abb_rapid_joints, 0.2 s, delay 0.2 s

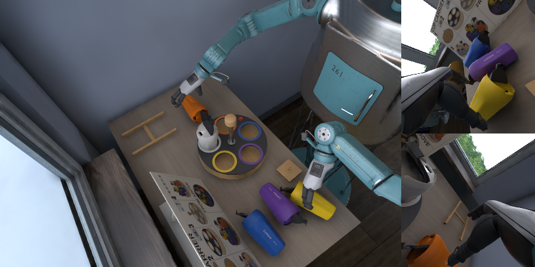R joints 21 52 -20 111 23 -72 28, 501 -394 165, 11 -25 -96, 99 -3 12, 96, tips 15 -10 124, 21 102 125, 4 104 125. L joints 63 30 -97 123 27 -115 104, 357 169 105, -10 28 -95, -94 -35 0, 92, tips 15 7 124, 22 -100 125, 4 -100 125. Torso joints 420. Base. Camera 768 298 1015, -21 -51 -83, -83 54 -12
T_ROB_R: MoveAbsJ [21.1,51.6,-20.0,110.5,23.1,-72.0,28.0], vmax, fine, tool0;
T_ROB_R: g_MoveTo 96.0;
T_ROB_R: Set_thumb [15.4,-10.3,123.6];
T_ROB_R: Set_index [20.9,102.4,125.3];
T_ROB_R: Set_middle [3.7,104.2,125.3];
T_ROB_L: MoveAbsJ [63.1,30.5,-96.9,122.9,27.1,-115.2,104.3], vmax, fine, tool0;
T_ROB_L: g_MoveTo 92.1;
T_ROB_L: Set_thumb [14.7,7.1,124.4];
T_ROB_L: Set_index [21.5,-99.9,125.5];
T_ROB_L: Set_middle [3.8,-100.0,125.3];
Set_torso [419.6];
Set_base [0.0,0.0,0.0];

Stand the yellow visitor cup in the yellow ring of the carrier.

T_ROB_R: MoveAbsJ [16.4,50.3,-13.8,111.5,24.0,-78.4,21.1], vmax, fine, tool0;
T_ROB_R: Set_thumb [14.5,-10.7,123.3];
T_ROB_R: Set_index [20.9,104.0,125.6];
T_ROB_R: Set_middle [3.8,104.3,125.3];
T_ROB_L: g_MoveTo 92.0;
T_ROB_L: Set_index [21.6,-99.9,125.5];
T_ROB_L: Set_middle [3.9,-100.2,125.3];
Set_base [0.0,-0.1,0.0];
